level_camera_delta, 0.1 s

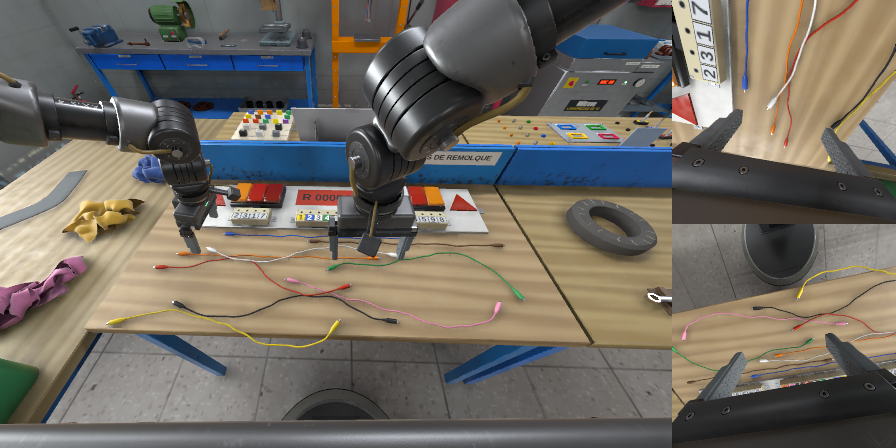R 58 367 254, 0 100 0, -100 0 -1, 110. L -343 486 404, -20 98 1, -3 0 -100, 110. Base. Head 0 49. Camera 619, 0 75 66, 100 0 0

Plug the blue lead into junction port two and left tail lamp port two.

R505503505500504500460 L500501502500500500460 B500500500
